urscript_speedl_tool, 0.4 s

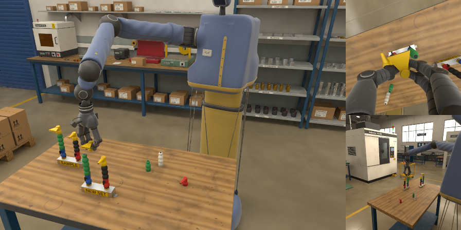R -374 599 1008, 1 100 0, -79 0 61, 14, tips 0 -18 175, 15 19 177, -15 19 177. Camera 867, 0 40 92, 100 -1 0

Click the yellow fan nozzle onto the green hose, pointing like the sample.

speedl(in_tool([0.009, 0.012, 0.004, 0.00, -0.01, -0.01]), a=5)
rq_move(255)
set_thumb([0.000, 0.000, 0.000])
set_index([0.000, 0.000, 0.000])
set_middle([0.000, 0.000, 0.000])
